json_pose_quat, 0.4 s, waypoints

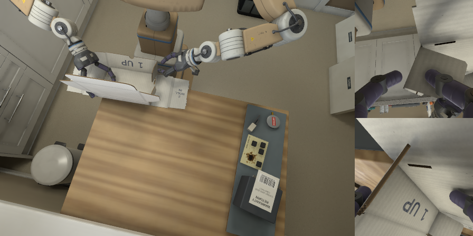R 436 -119 864, 55 56 -62, -83 42 -36, 94, tips 0 -59 146, 0 51 145. L 298 96 887, -3 -74 -67, 99 -9 5, 27, tips 0 21 146, 0 -22 147. Base. Camera 703 215 1547, -28 -2 -96, -21 98 5
{"right": {"position": [0.436, -0.119, 0.864], "rotation": [0.429, -0.537, 0.724, 0.066], "gripper": 0.094, "thumb": [0.000, -0.059, 0.146], "index": [0.000, 0.051, 0.145]}, "left": {"position": [0.298, 0.096, 0.887], "rotation": [0.291, 0.681, 0.609, -0.284], "gripper": 0.027, "thumb": [0.000, 0.021, 0.146], "index": [0.000, -0.022, 0.147]}, "base": [0.000, 0.000, 0.000]}

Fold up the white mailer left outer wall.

{"right": {"position": [0.437, -0.121, 0.851], "rotation": [0.427, -0.549, 0.717, 0.042], "gripper": 0.093, "thumb": [0.000, -0.054, 0.146], "index": [0.000, 0.055, 0.147]}, "left": {"position": [0.293, 0.172, 0.878], "rotation": [0.328, 0.607, 0.657, -0.303], "gripper": 0.026, "index": [0.000, -0.021, 0.147]}}
